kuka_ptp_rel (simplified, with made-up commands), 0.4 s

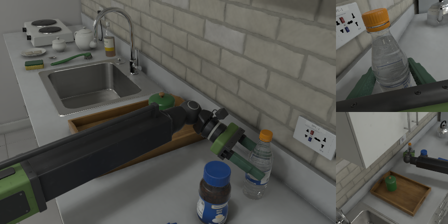R joints -54 328 112 75 84, 771 611 107, 88 -31 -35, -33 -95 0, 69. Torso joints 577. Camera 662 -37 636, -21 83 -51, 97 25 1

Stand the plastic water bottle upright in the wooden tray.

GRIP(64.2)
